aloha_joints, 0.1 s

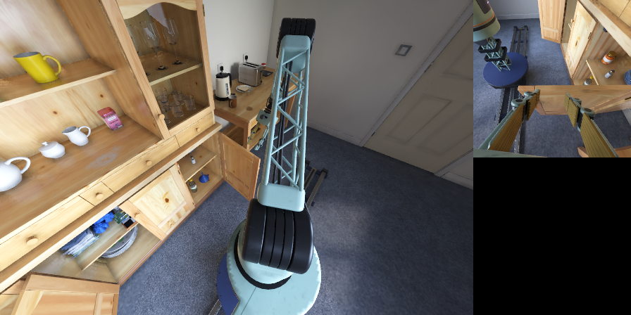R joints 64 63 86 -158 -63 26, 450 -595 789, 9 57 -81, 97 -24 -6, 68. Torso joints 157. Camera 28 148 1585, 41 -53 -74, -79 -61 0
[1.111, 1.095, 1.501, -2.761, -1.104, 0.450, 0.39, 0.157]

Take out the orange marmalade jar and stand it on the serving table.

[1.098, 1.071, 1.567, -2.608, -1.103, 0.435, 0.57, 0.157]
